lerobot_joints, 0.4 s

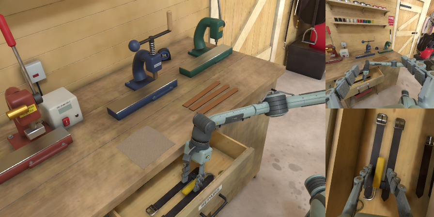R joints 68 17 -54 61 -121 88 -10, 732 -84 760, 20 19 -96, 70 -72 0, 46. L joints 67 51 1 107 -59 83 7, 438 195 1271, 30 -94 -15, -92 -33 23, 116. Torso joints 290. Camera 759 574 1582, 6 -80 -59, -100 -2 -8
{"right_j1.pos": 67.6, "right_j2.pos": 16.8, "right_j3.pos": -53.6, "right_j4.pos": 61.3, "right_j5.pos": -120.9, "right_j6.pos": 87.5, "right_j7.pos": -10.3, "right_grip.pos": 39, "left_j1.pos": 67.2, "left_j2.pos": 50.8, "left_j3.pos": 1.1, "left_j4.pos": 107.5, "left_j5.pos": -59.3, "left_j6.pos": 83.2, "left_j7.pos": 7.3, "left_grip.pos": 100, "t1.pos": 289.6}

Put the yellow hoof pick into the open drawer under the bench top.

{"right_j1.pos": 67.8, "right_j2.pos": 20.5, "right_j3.pos": -50.7, "right_j4.pos": 73.4, "right_j5.pos": -123.0, "right_j6.pos": 90.9, "right_j7.pos": -4.2, "right_grip.pos": 48, "left_j1.pos": 67.1, "left_j2.pos": 50.8, "left_j3.pos": 1.2, "left_j4.pos": 107.5, "left_j5.pos": -59.3, "left_j6.pos": 83.2, "left_j7.pos": 7.3, "left_grip.pos": 100, "t1.pos": 290.0}
